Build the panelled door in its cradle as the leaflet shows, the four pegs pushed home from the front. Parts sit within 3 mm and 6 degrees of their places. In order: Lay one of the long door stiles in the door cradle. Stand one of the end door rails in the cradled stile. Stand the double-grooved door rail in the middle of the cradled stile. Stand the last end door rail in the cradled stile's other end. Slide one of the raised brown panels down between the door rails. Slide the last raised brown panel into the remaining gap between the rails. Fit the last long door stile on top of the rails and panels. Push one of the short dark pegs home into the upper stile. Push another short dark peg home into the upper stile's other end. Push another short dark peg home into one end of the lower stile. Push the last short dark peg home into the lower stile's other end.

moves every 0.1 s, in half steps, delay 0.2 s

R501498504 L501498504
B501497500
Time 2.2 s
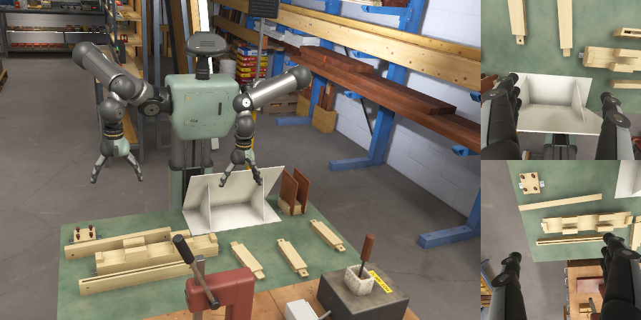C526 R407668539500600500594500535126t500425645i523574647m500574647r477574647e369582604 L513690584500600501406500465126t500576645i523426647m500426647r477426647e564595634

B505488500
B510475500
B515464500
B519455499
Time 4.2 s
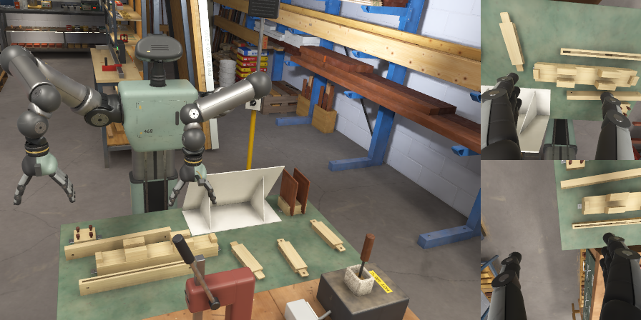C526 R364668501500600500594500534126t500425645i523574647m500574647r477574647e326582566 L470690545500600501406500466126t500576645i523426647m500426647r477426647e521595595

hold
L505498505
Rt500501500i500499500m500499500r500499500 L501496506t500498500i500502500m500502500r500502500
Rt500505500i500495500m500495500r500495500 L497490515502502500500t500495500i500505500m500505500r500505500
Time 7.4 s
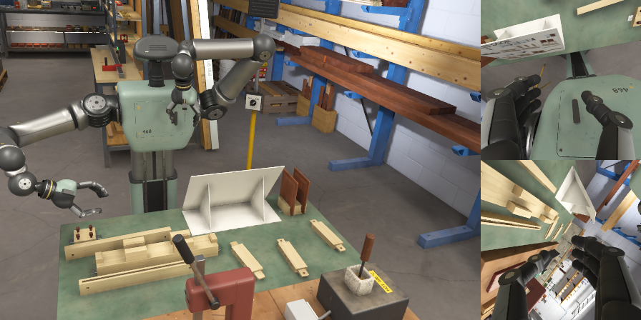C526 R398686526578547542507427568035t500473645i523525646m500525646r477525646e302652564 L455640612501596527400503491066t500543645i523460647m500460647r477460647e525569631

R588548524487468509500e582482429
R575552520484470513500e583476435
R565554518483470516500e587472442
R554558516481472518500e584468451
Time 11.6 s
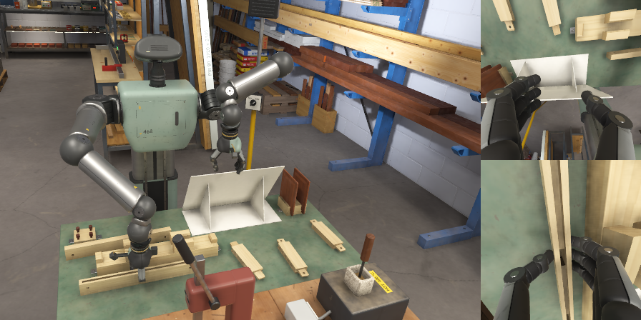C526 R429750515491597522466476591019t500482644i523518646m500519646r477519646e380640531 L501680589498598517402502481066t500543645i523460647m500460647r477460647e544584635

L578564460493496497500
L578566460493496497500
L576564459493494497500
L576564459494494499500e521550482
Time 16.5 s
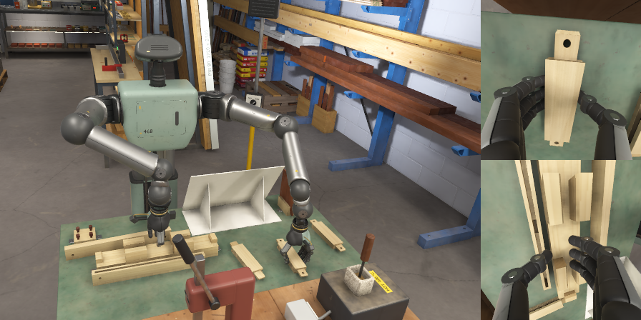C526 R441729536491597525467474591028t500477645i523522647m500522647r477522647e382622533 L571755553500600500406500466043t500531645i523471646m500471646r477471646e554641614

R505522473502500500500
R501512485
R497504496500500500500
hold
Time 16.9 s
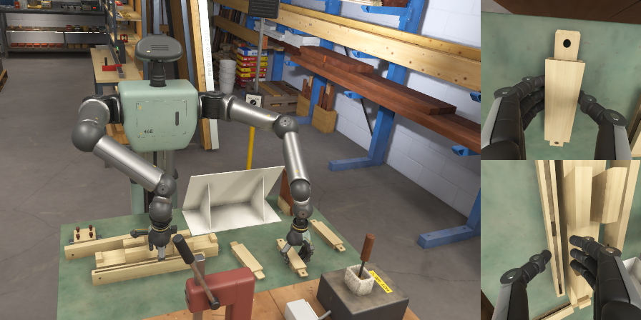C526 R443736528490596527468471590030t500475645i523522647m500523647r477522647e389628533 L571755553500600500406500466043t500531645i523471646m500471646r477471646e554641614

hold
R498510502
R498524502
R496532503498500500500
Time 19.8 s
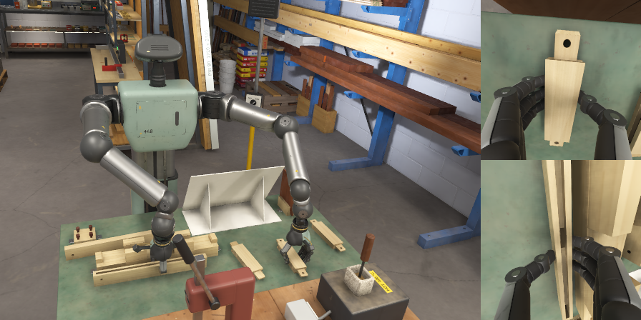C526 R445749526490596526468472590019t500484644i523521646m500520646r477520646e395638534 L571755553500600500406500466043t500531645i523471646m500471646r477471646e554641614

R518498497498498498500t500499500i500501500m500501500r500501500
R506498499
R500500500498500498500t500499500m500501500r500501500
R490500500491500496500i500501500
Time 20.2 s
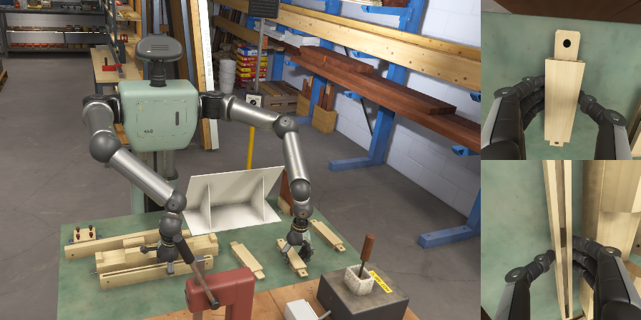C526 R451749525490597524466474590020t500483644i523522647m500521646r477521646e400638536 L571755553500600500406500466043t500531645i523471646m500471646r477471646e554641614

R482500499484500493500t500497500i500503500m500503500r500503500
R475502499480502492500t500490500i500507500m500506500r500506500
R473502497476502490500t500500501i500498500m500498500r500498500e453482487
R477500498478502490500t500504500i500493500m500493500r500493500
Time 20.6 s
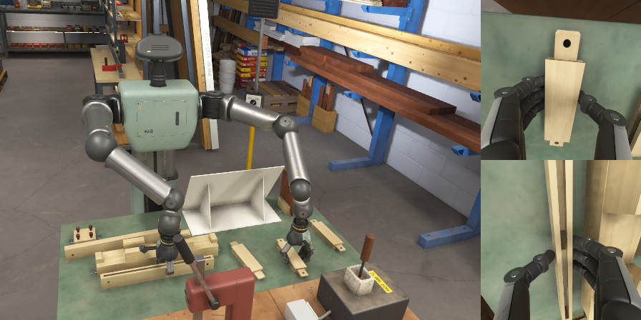C526 R451749524493598517465481592024t500481644i523524647m500523647r477523646e396637535 L571755553500600500406500466043t500531645i523471646m500471646r477471646e554641614

R482500501482502491500t500504500i500488500m500488500r500489500
R488500502t500505500i500489500m500493500r500495500
Rt500501500i500499500m500499500r500499500
R498500498498500500500t500510496i500498498m500497498r500497498
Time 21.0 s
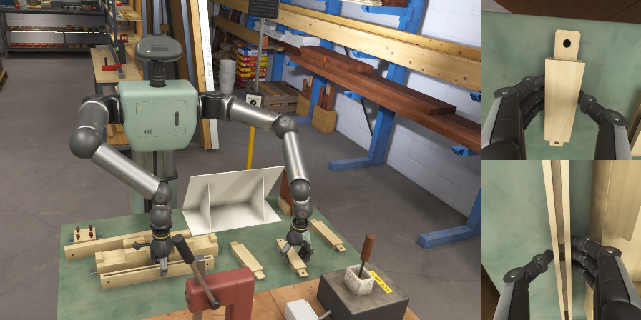C526 R446750523500600502466498594022t500480645i523520647m500520647r477520647e386634532 L571755553500600500406500466043t500531645i523471646m500471646r477471646e554641614

R498500500t500519492i500493497m500492497r500492497
Rt500525488i500488495m500488495r500488495
Rt500523489r500488496
Ri500487496m500487496r500487496
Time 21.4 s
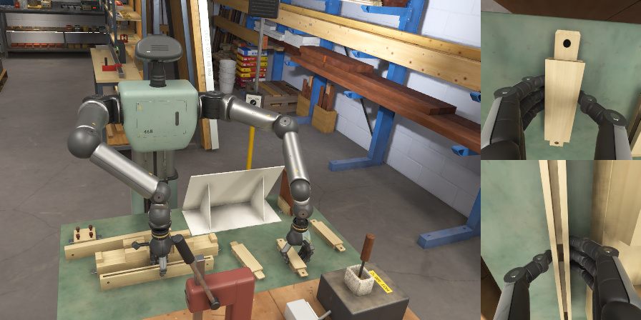C526 R446750523500600500466500594019t500482644i523519647m500519647r477518646e385634532 L571755553500600500406500466043t500531645i523471646m500471646r477471646e554641614

hold
hold
R496480501 L498478502
R496460501 L498456502
R498436502 L496432503
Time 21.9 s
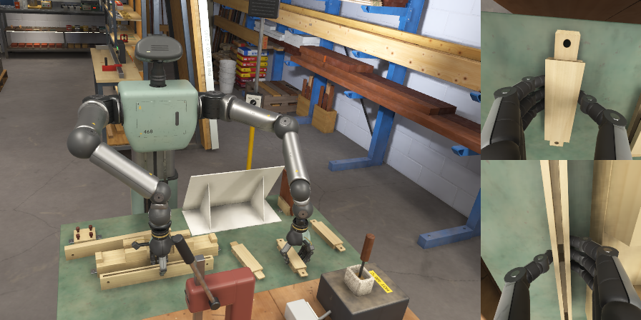C526 R446750523500600500466500594018t500483644i523519647m500518647r477518646e385634532 L571755553500600500406500466043t500531645i523471646m500471646r477471646e554641614

R496420509 L490420502500496500500
R492408522 L475428499497486507500
R489410539 L460448493496476513500
R485422562502498502500e481450508 L453462491497468517500
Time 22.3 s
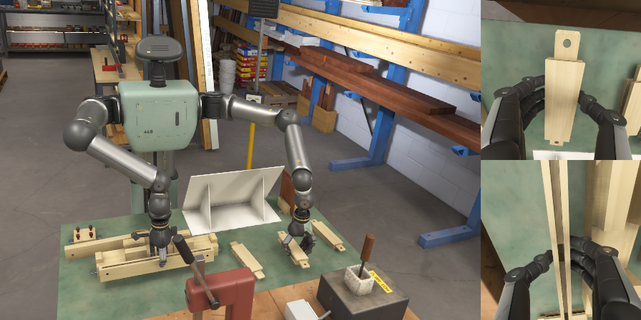C526 R446738524500600500466500594018t500483644i523519647m500518647r477518647e382626532 L571743553500600500406500465043t500531645i523471646m500471646r477471647e556634617

R482442577e485460507 L451468491495466517500
R483468583e491478504 L449470491495466517500
R487494578502498500500e502498502 L449468491495468517500
R491516551 L449468489495468517500
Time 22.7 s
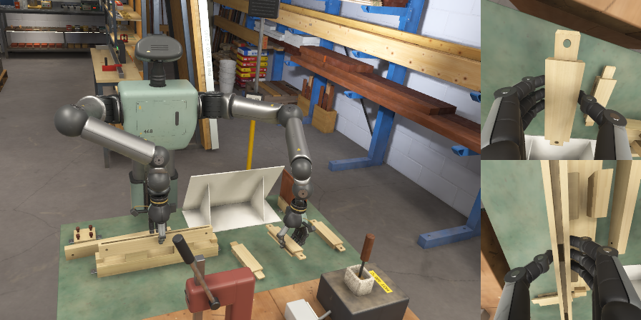C526 R443722536500600500465500594018t500483644i523519647m500518647r477518647e377615534 L561734551490599495417489446043t500531645i523471646m500471646r477471647e558631622

R495524517 L451470489495468517500
R496516503 L451470489495468517500
R498504500 L449468489495468517500
L449468491495466517500
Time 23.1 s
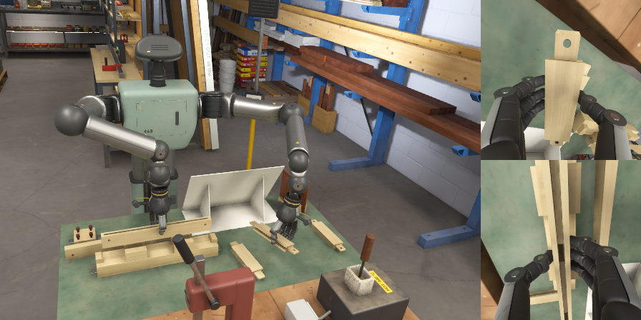C526 R442724547500600501464499593018t500483644i523519647m500518647r477518647e377617534 L551727548479597488435477428043t500531645i523471646m500471646r477471647e561632627

L450468493493466518500
L450468493493468518500
L449468491495468517500
L451470489495468517500
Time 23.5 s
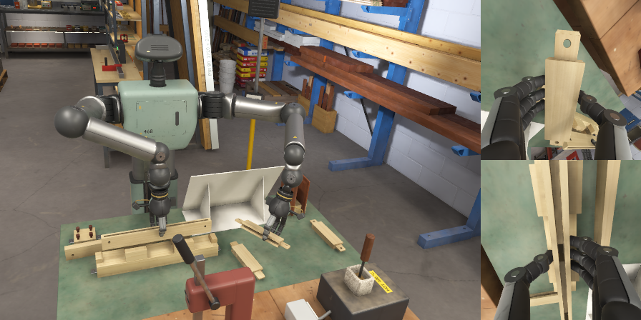C526 R442725546500600501464499593018t500483644i523519647m500518647r477518647e377617533 L540721545472593478459467415043t500531645i523471646m500471646r477471647e563634634

L449470491495468517500
L449470491495466517500
L449470491495468517500
Re500500500 L450470493493468518500e503500514
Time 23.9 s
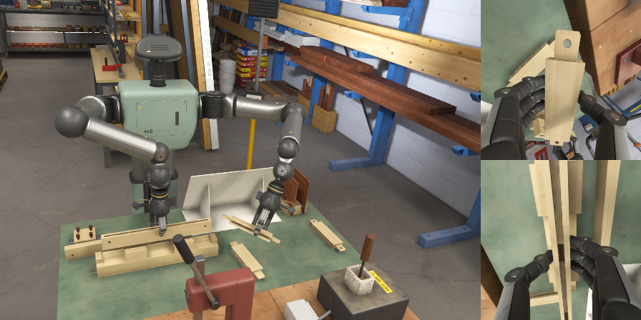C526 R442725546500600501464499593018t500483644i523519647m500518647r477518647e377617533 L529715543467588467485460409043t500531645i523471646m500471646r477471647e565636639

L447468492493466518500
L447468492495466517500
L447470492495468517500
L447468490493468518500
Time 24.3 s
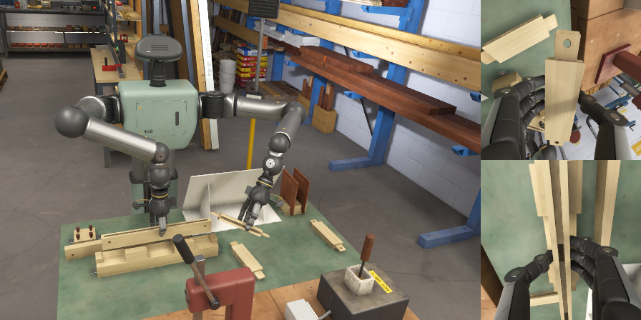C526 R442725546500600501464499593018t500483644i523519647m500518647r477518647e377617533 L519708540466582454514457411043t500531645i523471646m500471646r477471647e565636643

L449470491493468518500
L449470491495468517500
L447468492495468517500
L445468490495468517500
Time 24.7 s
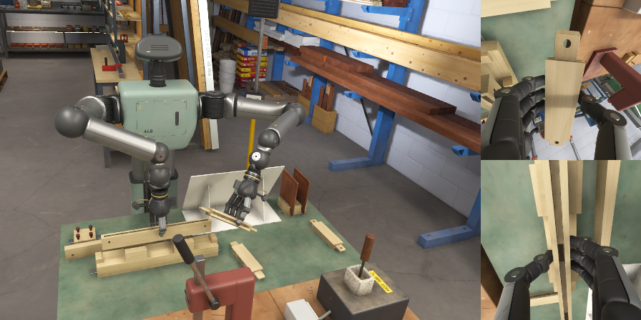C526 R442725546500600501464499593018t500483644i523519647m500518647r477518647e377617533 L508702537469576443541457420043t500531645i523471646m500471646r477471647e566637644

L447470492495468515500
L446470492495466517500
L447470492495466517500e486492450
L451472491495470515500e485486444
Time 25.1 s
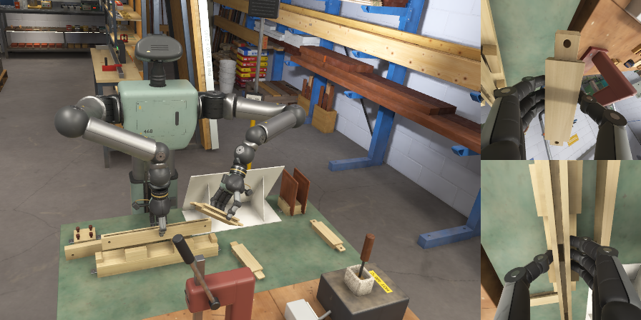C526 R442725546500600501464499593018t500483644i523519647m500518647r477518647e377617533 L497696535475570434564461434043t500531645i523471646m500471646r477471647e565638639

L456474492494474513500
L466480494496480511500
L475484499497486507500
L488492500
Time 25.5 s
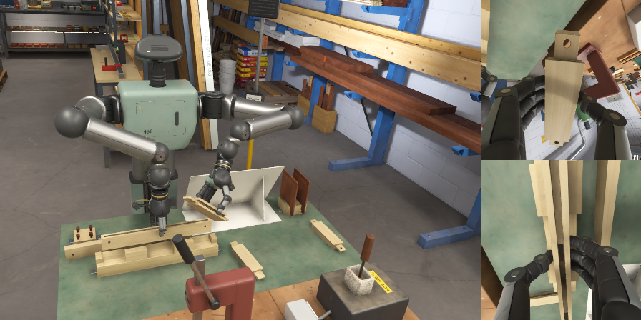C526 R442725546500600501464499593018t500483644i523519647m500518647r477518647e377617533 L488691533482566427580467450043t500531645i523471646m500471646r477471647e561635628

hold
hold
hold
hold
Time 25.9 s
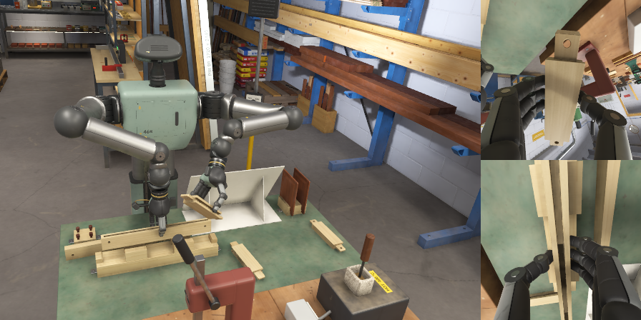C526 R441725546500600501464499593018t500483644i523519647m500518647r477518647e377617533 L484689532486564425585469458043t500531645i523471646m500471646r477471647e559634623

hold
R498498502 L497500505
Rt500521491i500487495m500487495
R498498502 L499498504
hold
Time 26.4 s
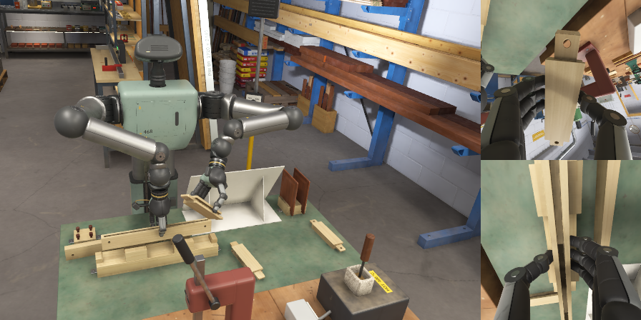C526 R442725546500600501464499593018t500483644i523519647m500518647r477518647e377617533 L484689532486564425585469458043t500531645i523471646m500471646r477471647e559634623

hold
R496506503500500502500
R496516503503502504500
R496518503
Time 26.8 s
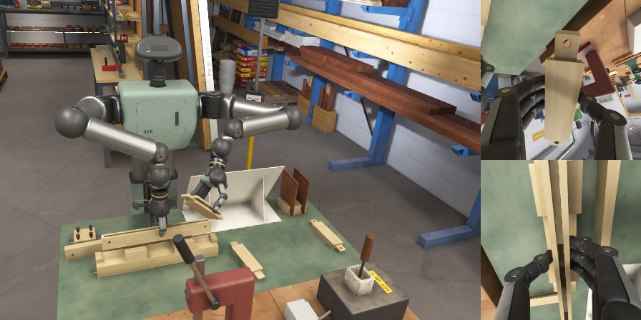C526 R442725546500600501464499593018t500482644i523518647m500518647r477518647e378617533 L485689532486564425585469458043t500531645i523471646m500471646r477471647e559634624

R498516502
R498520502
R498524502
R498526502
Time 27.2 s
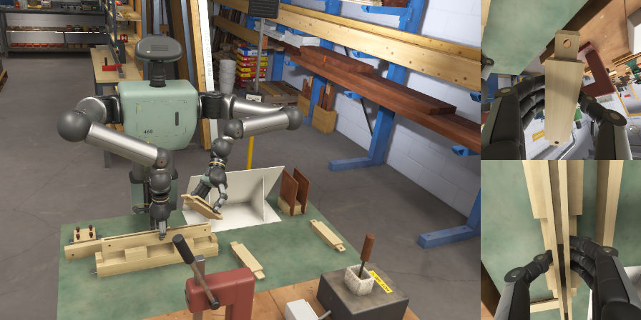C526 R442730547498600503465497594018t500482644i523518647m500518647r477518647e379620533 L485689532486564425585469458043t500531645i523471646m500471646r477471647e559634624

R498526502
R498522500
R496516501
R496508503
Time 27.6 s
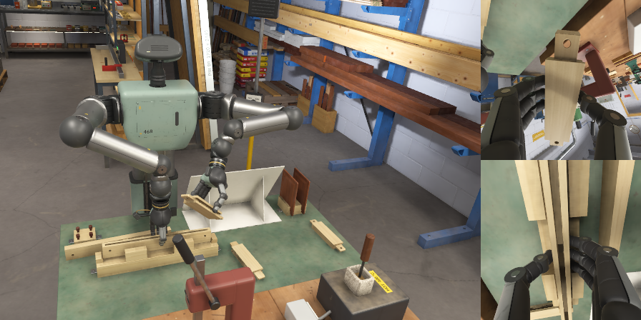C526 R442736547498600503465497594018t500482644i523518647m500518647r477518647e381625532 L485689532486564425585469458043t500531645i523471646m500471646r477471647e559634624

hold
hold
hold
Rt500517494i500490497m500490497r500491497
Rt500506498i500497499m500497499r500497499
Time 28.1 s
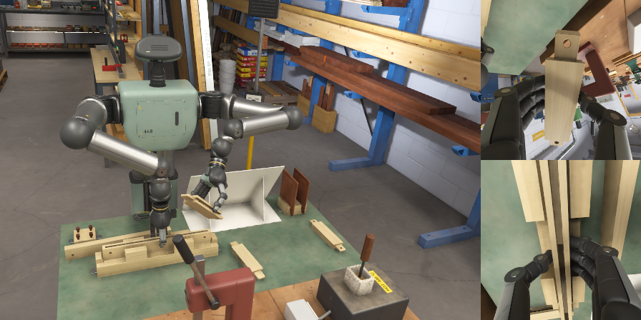C526 R442738547498600503465497594018t500482644i523518647m500518646r477518647e381626532 L485689532486564425585469458043t500531645i523471646m500471646r477471647e559634624

R496498501t500499500i500501500m500501500r500501500
R496496501
R498482500t500499500
R498460498i500501500m500501500r500501500
R499436494504502497500t500497500i500503500m500503500r500503500e483458505
R499418486507506497500t500492500i500507500m500507500r500507500
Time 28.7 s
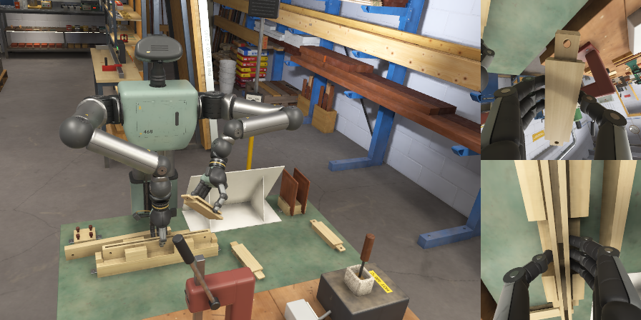C526 R442735547498600503465497594022t500480645i523520647m500520647r477520647e381625532 L485689532486564425585469458043t500531645i523471646m500471646r477471647e559634624

R501408473515514493500t500490500i500508500m500509500r500509500
R503404461520520490500m500506500r500506500
R505402454524522489500
R507404454524522489500
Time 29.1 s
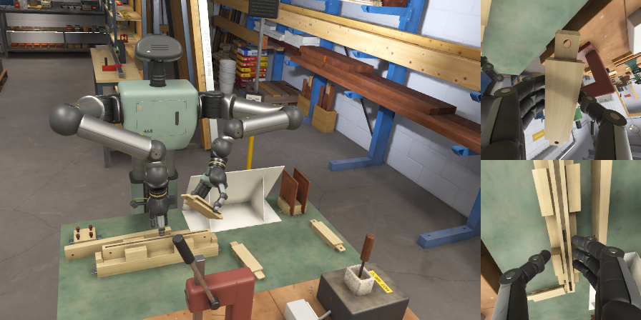C526 R442717542503599511472491596037t500473645i523527647m500527647r477527647e373616533 L485689532486564425585469458043t500531645i523471646m500471646r477471647e559634624

R514404455524524487500
R518406458524524487500e489478508
R518408458524522489500
R520408457524522489500
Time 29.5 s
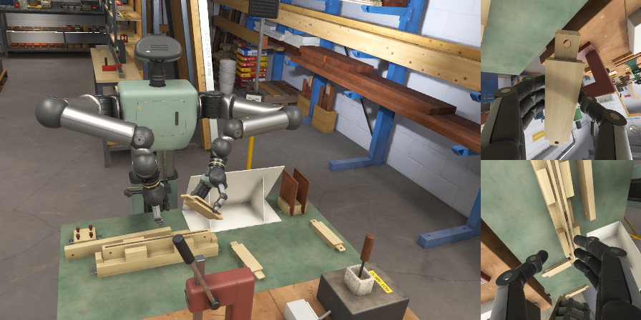C526 R445696532515595527487475596041t500470645i523529647m500529647r477529647e364611535 L485689532486564425585469458043t500531645i523471646m500471646r477471647e559634624

R523412459524524487500
R527416460524524487500e524476508
R529420462526524487500e534474508
R534430463524524489500
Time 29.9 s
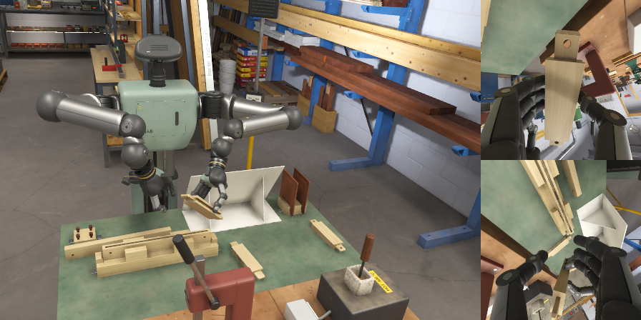C526 R451676522530587540501458591041t500470645i523529647m500529647r477529647e364607536 L485689532486564425585469458043t500531645i523471646m500471646r477471647e559634624

R540450464522522490500
R543470469518518490500
R536488477515514491500
R526498485511510494500
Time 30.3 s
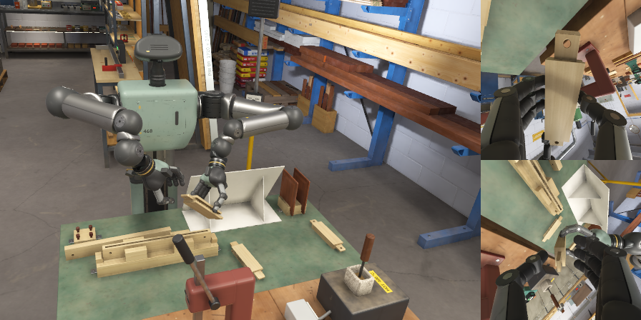C526 R459663514543576549511442581041t500470645i523529647m500529647r477529647e372604537 L485689532486564425585469458043t500531645i523471646m500471646r477471647e559634624

R511500496
hold
R497498505
hold
